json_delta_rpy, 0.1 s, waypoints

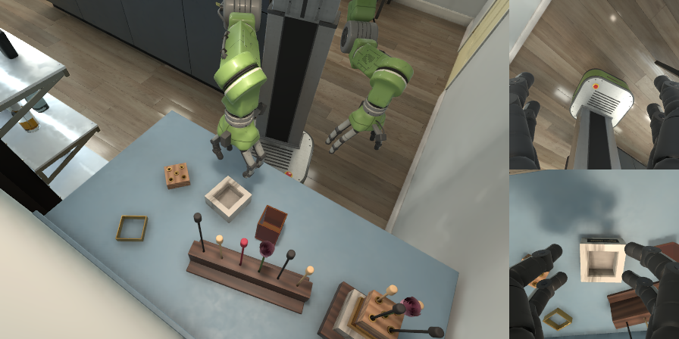R 652 -16 988, 0 0 -100, 36 93 0, 68, tips 18 -42 147, 18 41 147, -18 41 147, -18 -41 147. L 415 284 906, 0 0 -100, 44 -90 0, 126, tips 18 74 147, 18 -74 147, -18 -74 147, -18 74 147. Base. Camera 1062 110 1580, -55 -11 -83, -29 95 7

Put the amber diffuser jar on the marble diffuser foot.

{"right": {"position": {"x": -1.8, "y": 0.9, "z": 1.1}, "rotation": {"roll": -0.1, "pitch": -0.5, "yaw": 0.7}, "thumb": {"thumb_x": 0.0, "thumb_y": -0.2, "thumb_z": 0.0}, "index": {"index_x": 0.0, "index_y": 0.5, "index_z": 0.8}, "middle": {"middle_x": 0.0, "middle_y": 0.5, "middle_z": 0.8}, "ring": {"ring_x": 0.0, "ring_y": -0.1, "ring_z": 0.1}}, "left": {"position": {"x": -1.3, "y": 0.9, "z": 0.3}, "rotation": {"roll": 0.3, "pitch": -0.4, "yaw": -0.1}}, "base": {"forward": 14.1, "left": -5.4, "turn_left": 1.7}}
